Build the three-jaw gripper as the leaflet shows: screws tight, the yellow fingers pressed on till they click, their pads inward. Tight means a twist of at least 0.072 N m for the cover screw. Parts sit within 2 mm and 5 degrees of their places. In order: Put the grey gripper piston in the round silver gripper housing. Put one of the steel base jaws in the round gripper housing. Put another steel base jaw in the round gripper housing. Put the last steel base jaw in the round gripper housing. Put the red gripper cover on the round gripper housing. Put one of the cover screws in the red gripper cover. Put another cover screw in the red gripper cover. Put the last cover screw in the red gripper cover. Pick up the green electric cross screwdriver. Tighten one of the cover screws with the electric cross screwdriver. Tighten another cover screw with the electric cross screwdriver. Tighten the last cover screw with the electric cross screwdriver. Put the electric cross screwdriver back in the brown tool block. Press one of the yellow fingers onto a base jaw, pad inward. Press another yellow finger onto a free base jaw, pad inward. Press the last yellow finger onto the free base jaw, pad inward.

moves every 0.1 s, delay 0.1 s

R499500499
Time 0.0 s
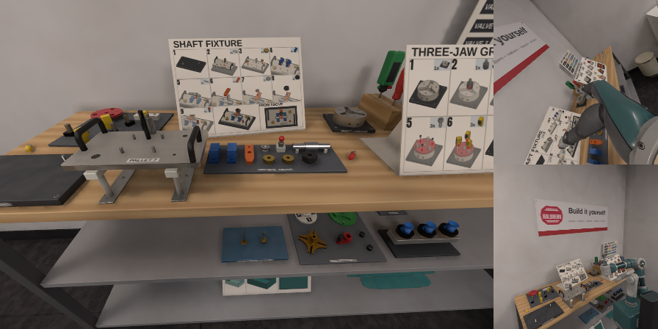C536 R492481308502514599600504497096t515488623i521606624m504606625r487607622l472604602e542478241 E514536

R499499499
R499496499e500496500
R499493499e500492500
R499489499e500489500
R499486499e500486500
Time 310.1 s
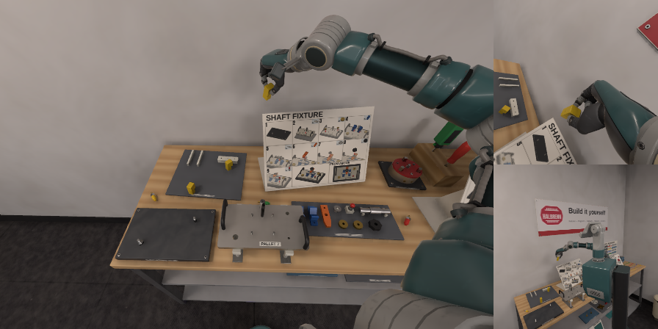C547 R517570391496594535439470573006t515532624i516561625m507545563r490543555l478542551e596542304 E480547

R502496499500500499500
hold
hold
hold
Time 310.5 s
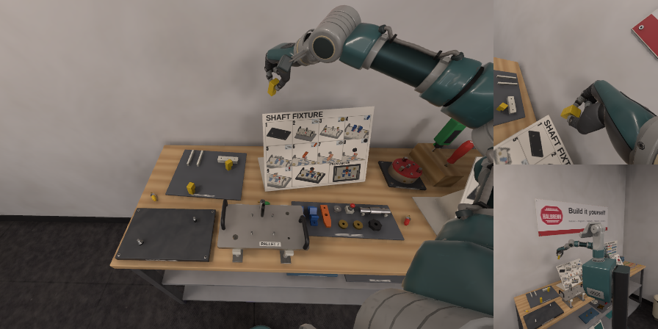C547 R519568392497594535438471573006t515532624i516561625m507545563r490543555l478542551e597542303 E480547

hold
B499498500
B497494500
R500499498 B495488501
B492481501
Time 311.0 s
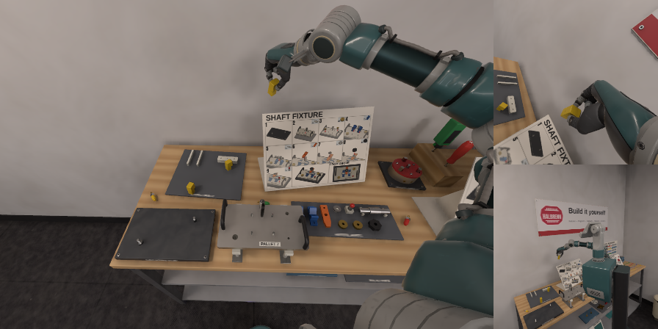C547 R520568391497594535438471573006t515532624i516561625m507545563r490543555l478542551e599542303 E480547

B489474502
B486469502
B485464502
B483460502
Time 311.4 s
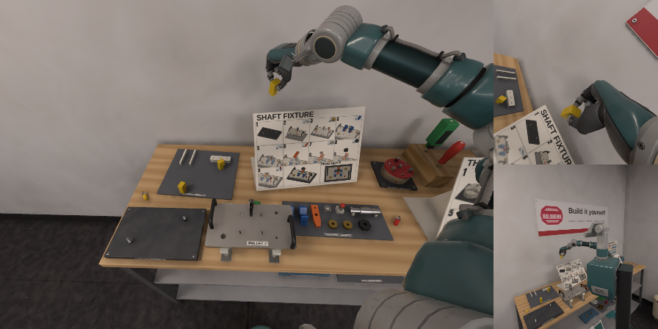C547 R520568391497594535438471573006t515532624i516561625m507545563r490543555l478542551e598542302 E480547

B482456503
B480454503
B480453503
B479452503
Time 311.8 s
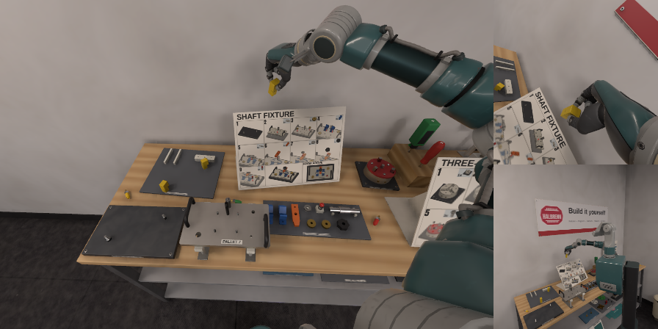C547 R520568392497594535438471573006t515532624i516561625m507545563r490543555l478542551e598542303 E480547

B479452503
B479452502
B481455502
B482458503
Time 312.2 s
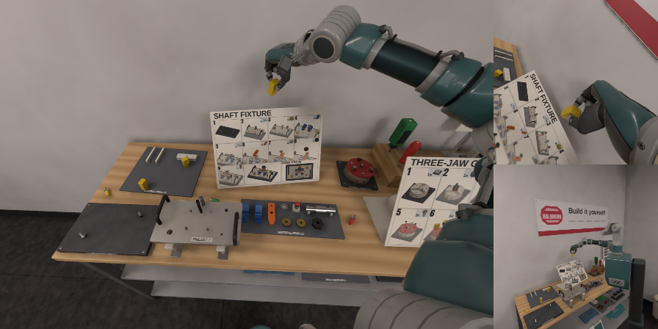C547 R519568392497594535438471573006t515532624i516561625m507545563r490543555l478542551e597542303 E480547

B484462503
B485465502
B488471501
B490477501
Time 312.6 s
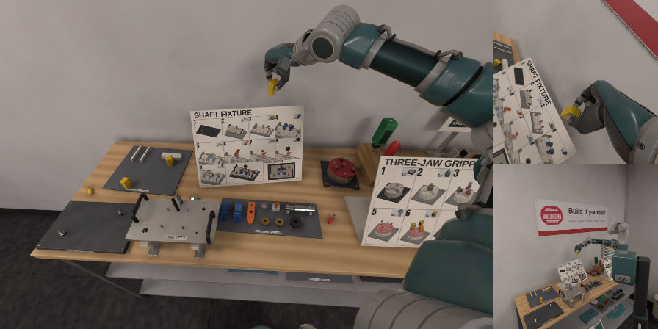C547 R519568392497594535438471573006t515532624i516561625m507545563r490543555l478542551e597542303 E480547

Rt503519493i503483494 B493483501
B495489501
hold
hold
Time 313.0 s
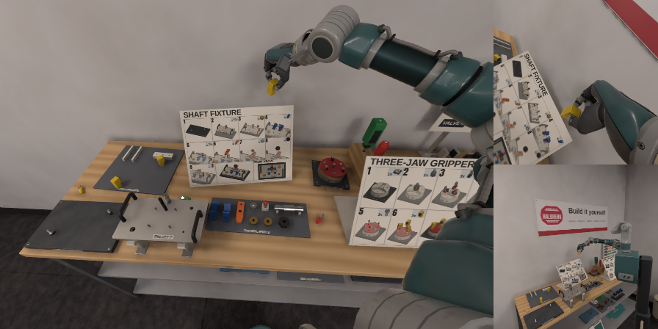C547 R519568392497594535438471573006t516532624i516561625m507545563r490543555l478542551e596542303 E480547

hold
R504502497500504501500 B500500500
R510506495500508503500
R513510493500511504500
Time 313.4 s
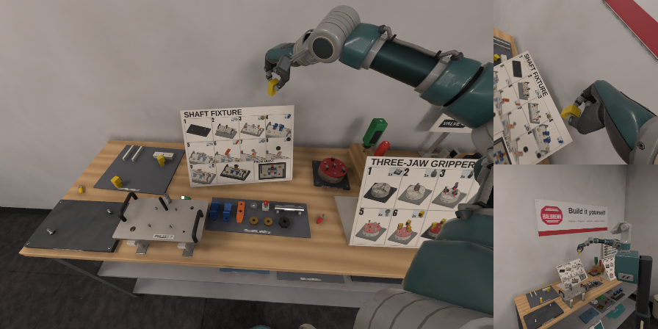C547 R520568391497594535440471574006t516532624i516562625m507545563r490543555l478542551e598542302 E480547

R514511492500514504500
R517515490499518505500
R520518489499522506500
R522519489500523506500
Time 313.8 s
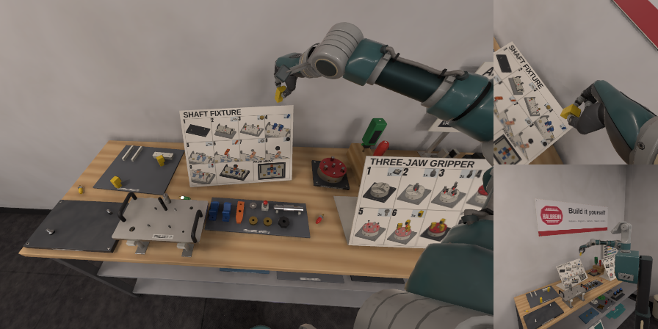C547 R526573389498594535458467585006t516532624i516562625m507545563r490543555l478542551e601545299 E480547

R523519489500524506500
R523519489499524507500t501518494i503482493
R523519489499523507500
R523519489499523506500
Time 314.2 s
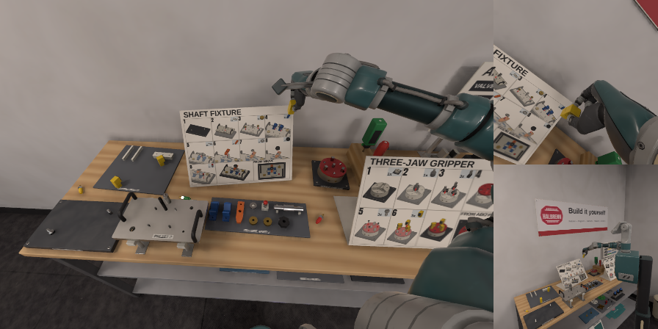C547 R537583384501594535497465594006t516532624i516561625m507545563r490543555l478542551e606550294 E480547

R523519489499524506500
R522519489499524507500
R522519490499523507500
R523520494498523506500e498500502
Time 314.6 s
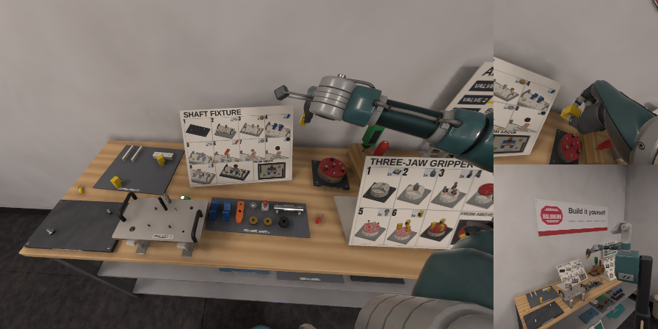C547 R546590381503594533529467590006t516532624i516561625m507545563r490543555l478542551e606552293 E480547

R523520499497524505500e495498507
R522520504496524504500e491498512
R522522508495523504500
R522522510495523504500
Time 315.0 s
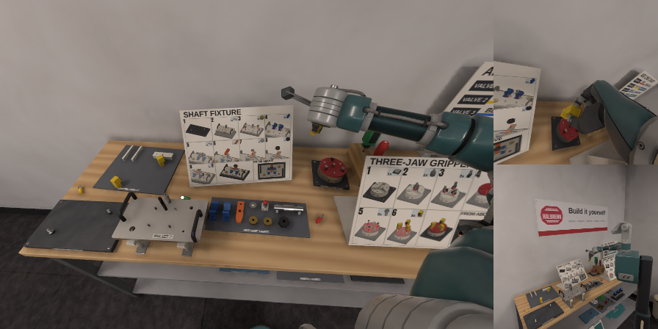C547 R557599380506596528560474576006t516532624i516561625m507545563r490543555l478542551e604552296 E480547

R522522510494523504500
R522521510494523504500
R523521510495524504500
R523521511495524504500
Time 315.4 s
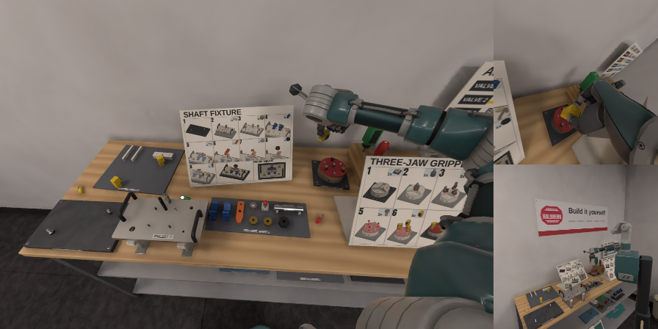C547 R567609385507598518583484553006t516532624i516561625m507545563r490543555l478542551e599552302 E480547

R523521511494523504500
R523522511494523504500e479503518
R523522510495523503500
R523521510495523503500
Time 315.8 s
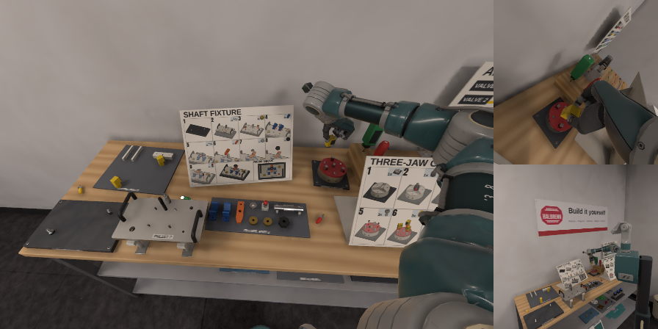C547 R577619390505600507597493522006t516532624i516561625m507545563r490543555l478542551e591554310 E480547

R522522510495522504500
R519521508496519503500
R514519505497514502500
R508516502499508501500
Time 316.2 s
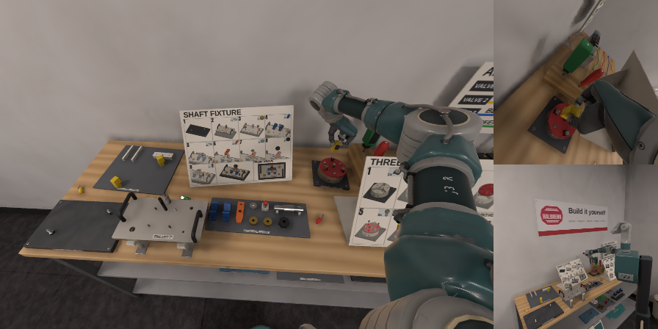C547 R586629394501600498600499491006t516532624i516561625m507545563r490543555l478542551e580559318 E480547

R503514499
R501511498500501500500
R500509498
hold
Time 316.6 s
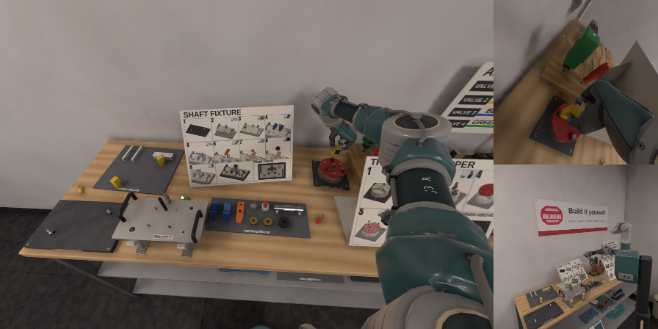C547 R588635395499600497599500483006t516532624i516561625m507545563r490543555l478542551e575564320 E480547

hold
hold
hold
hold
R499500498500498499500
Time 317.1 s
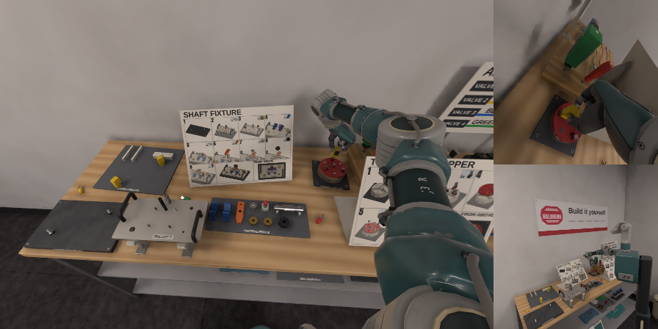C547 R588637395499600497599500483006t516532624i516561625m507545563r490543555l478542551e575564320 E480547

R499501498500497498500
R499501497500498498500
R499500497500498498500
R499500498
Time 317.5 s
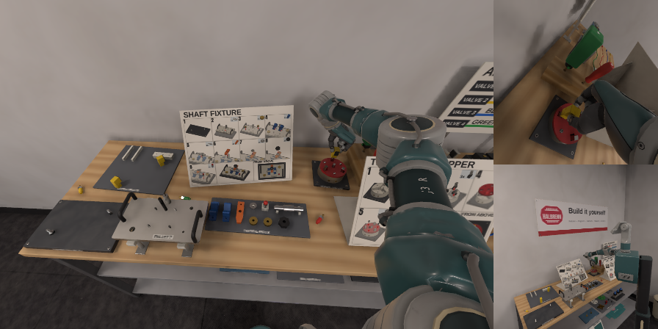C547 R588637395501600497599498486006t516532624i516561625m507545563r490543555l478542551e575565320 E480547

R499500498500499499500
R499499498
hold
hold
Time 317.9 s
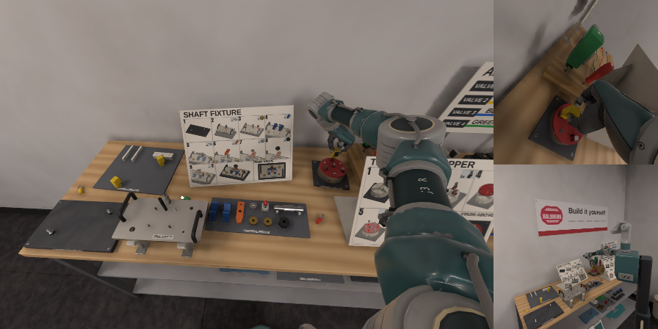C547 R588638395503600496599496487006t516532624i516561625m507545563r490543555l478542551e575565320 E480547

hold
R499500498
R500501498
R500501498
R499501498
hold
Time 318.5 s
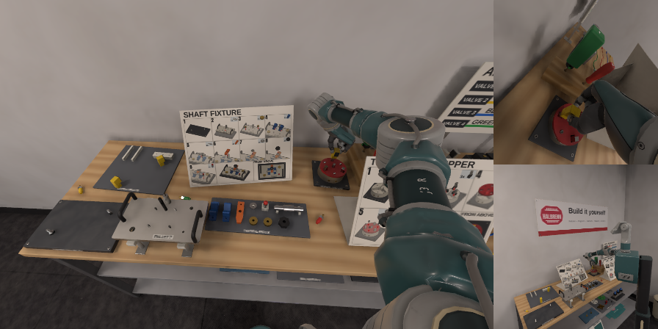C547 R589638395503600496599496487006t516532624i516561625m507545563r490543555l478542551e575565320 E480547

R499501498
R500501498
R499501498
R499500498
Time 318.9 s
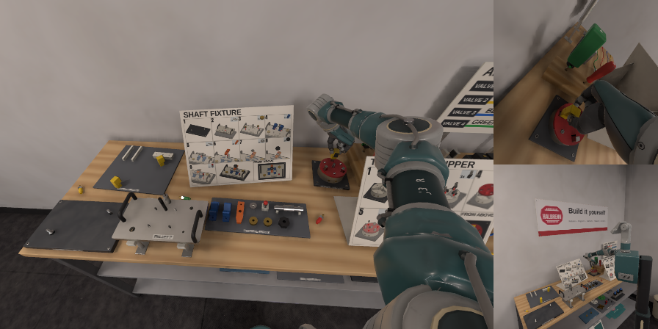C547 R588639395503600496599497487006t516532624i516561625m507545563r490543555l478542551e575566320 E480547

hold
hold
R499501498
R499503498
R499503498
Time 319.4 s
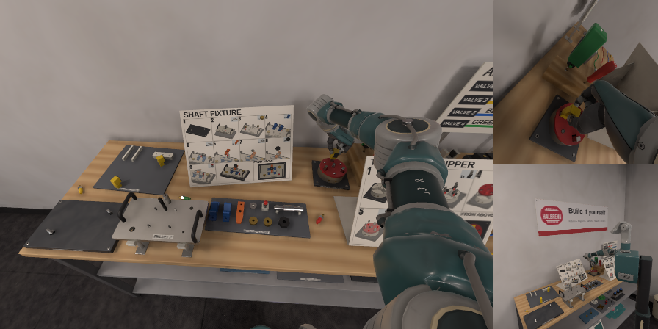C547 R588640395503600496599497487006t516532624i516561625m507545563r490543555l478542551e574566320 E480547

R500503498
R499504498
R499504498
R499502498
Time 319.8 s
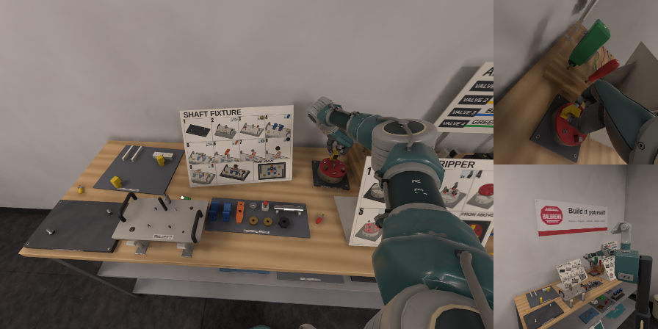C547 R588642395503600496599496487006t516532624i516561625m507545563r490543555l478542551e573567321 E480547

R499501498
R499502498
R499503498
R499503498
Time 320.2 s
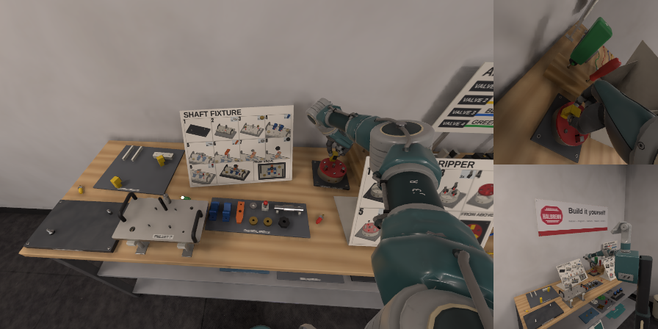C547 R588643395503600496599496487006t515532624i516561625m507545563r490543555l478542551e573568321 E480547

R499503498
hold
hold
hold
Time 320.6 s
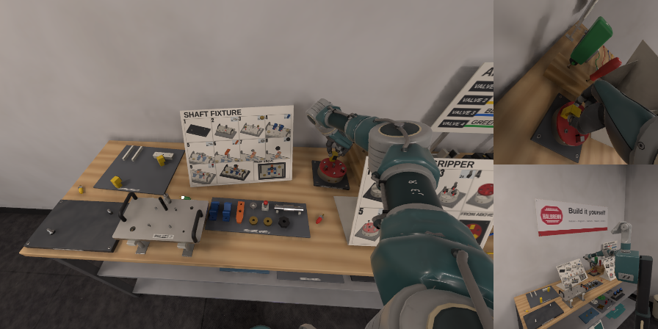C547 R589643395503600497599497487006t515532624i515561625m507545563r490543555l478542551e573568321 E480547

R499502498
R499501498
R499500498
R499499498
R500498497
R499497497
R499497498
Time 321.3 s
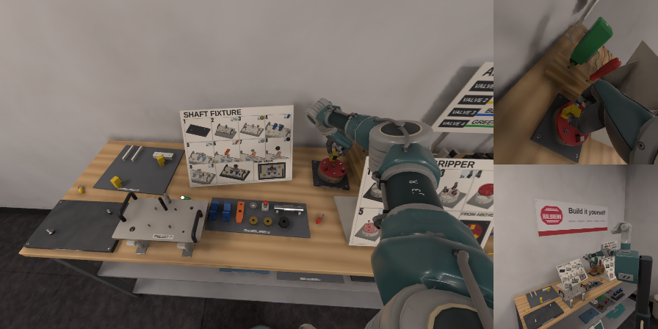C547 R588643395503600496599497487006t515532624i516561625m507545563r490543555l478542551e573568321 E480547

R499497498
hold
hold
hold
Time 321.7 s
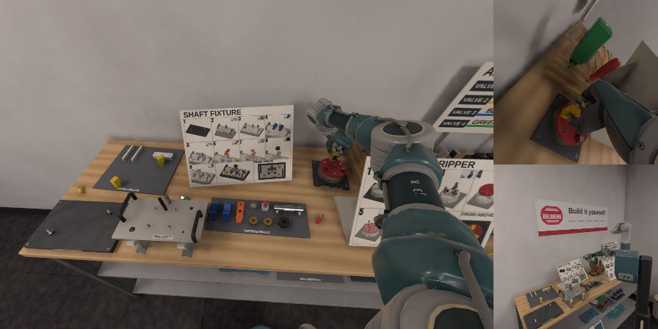C547 R588643395503600496599497487006t515532624i516561625m507545563r490543555l478542551e573568320 E480547

R499499498t500514496i502486496
Rt500505499i501495499
Rt500499500i500501500
Ri500501500
Rt501498500i500502500
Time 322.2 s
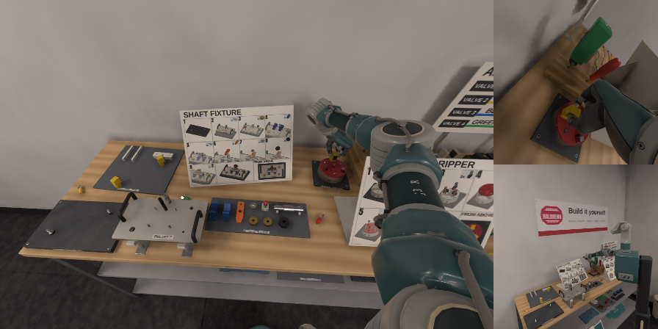C547 R588643395503600496599496487008t515531624i515563625m507545563r490543555l478542551e573568321 E480547

Rt500498500i500502500
Rt500494500i500505500m500500502r500499502l500499501
Rt500493500i500506500m500499506r500497503
Rm500500507r500498506l501498505
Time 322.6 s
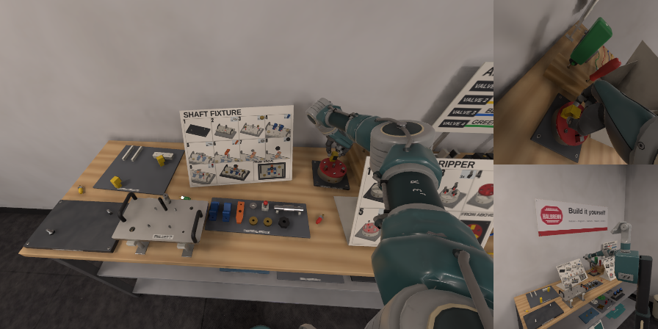C547 R588643395503600496599497487014t515527624i515567625m507545564r490542556l478541551e573568321 E480547

Ri500503500m500500506r500499504l501499504
Rm500500506r500500503
Rr500501504l501499503
R499498498
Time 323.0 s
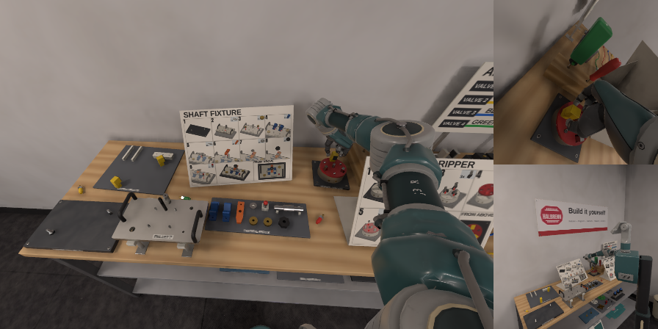C547 R588643395503600496599497487019t515523624i515571626m507544572r490540561l479540556e573568321 E480547

R499492497m499500502r500501503l500499503
R499485497r500500502
R500479498e502487500
R500476498r500499501l500500501e503488499
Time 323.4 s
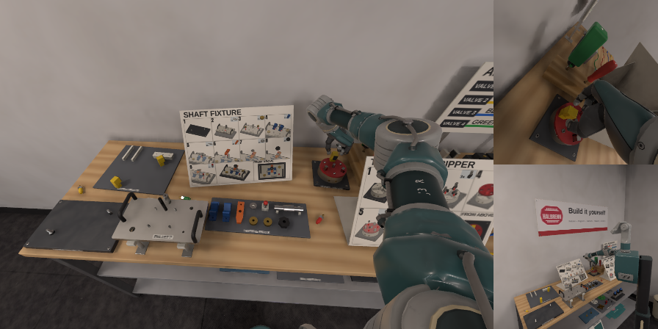C547 R588639395503600496599497487020t515523624i515571626m506544574r490541565l479539559e575566320 E480547

R499476498e503490499
R499481498
R500489498
hold
